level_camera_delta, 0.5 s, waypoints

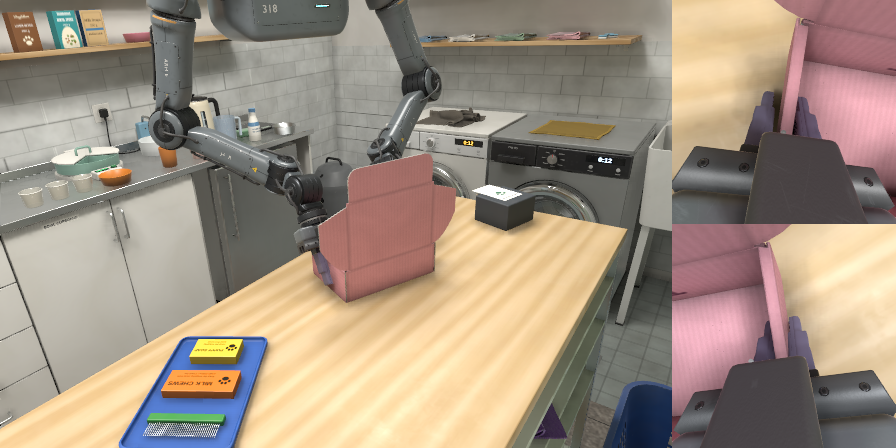R -39 530 914, 27 84 -48, -87 0 -49, 13. L 164 532 1025, 30 83 -47, -88 4 -48, 24. Base. Camera 559, -2 40 92, 100 6 0

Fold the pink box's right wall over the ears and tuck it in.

R498516503497499499496 L499507503498500499500 B500501500
